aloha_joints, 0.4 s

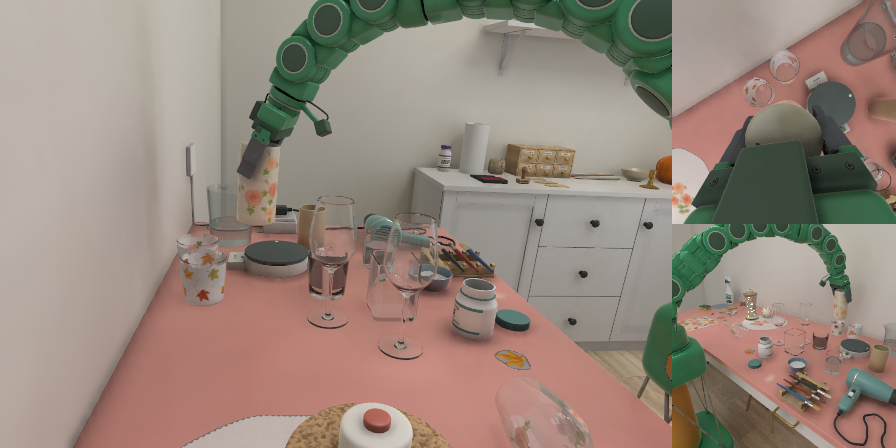R joints 20 17 6 13 -3 18 -11, 810 -385 253, 39 -13 -91, -33 -95 0, 78. Camera 786 524 413, -15 -95 -28, -99 13 7
[0.355, 0.290, 0.102, 0.220, -0.053, 0.320, -0.186, 0.83]

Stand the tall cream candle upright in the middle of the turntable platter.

[0.422, 0.318, 0.121, 0.193, -0.114, 0.323, -0.061, 0.72]
